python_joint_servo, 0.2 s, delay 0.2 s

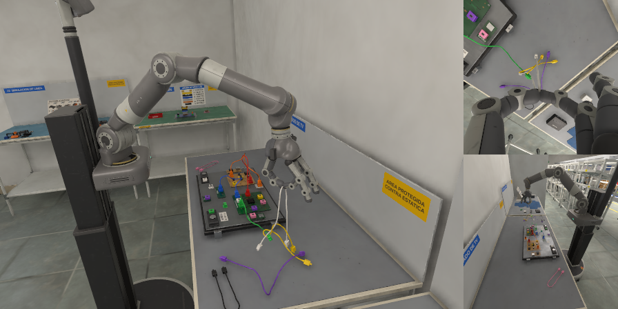R joints 32 43 -5 70 -19 75 -8, 625 -395 286, 5 -6 -100, 65 -75 7, 0, tips 0 -13 158, 30 94 176, 0 6 160, -30 94 176. Torso joints 882. Base. Camera 302 -1188 739, 18 92 -36, 98 -21 -6
arm.servo_j([0.553, 0.747, -0.081, 1.216, -0.328, 1.307, -0.135])
arm.gripper.move(0.000)
arm.move_thumb(0.000, -0.013, 0.158)
arm.move_index(0.030, 0.094, 0.176)
arm.move_middle(0.000, 0.006, 0.160)
arm.move_ring(-0.030, 0.094, 0.176)
torso.move(0.882)
base.move(0.000, 0.000, 0.000)

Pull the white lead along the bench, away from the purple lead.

arm.move_thumb(0.000, -0.007, 0.155)
arm.move_middle(0.000, -0.004, 0.155)
arm.move_ring(-0.030, 0.095, 0.176)
